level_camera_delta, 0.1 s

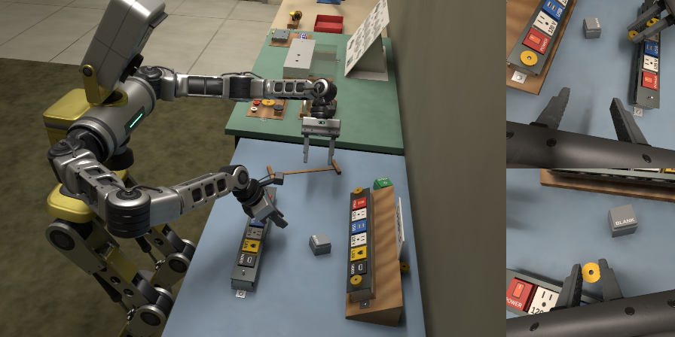R 85 861 963, 59 79 17, 28 0 -96, 24. L 200 800 1157, -9 77 -64, -99 0 13, 59. Base. Camera 1747, 1 58 81, 100 -1 0

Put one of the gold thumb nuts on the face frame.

R488488559500487500491 L500500500500500500500 B500500500
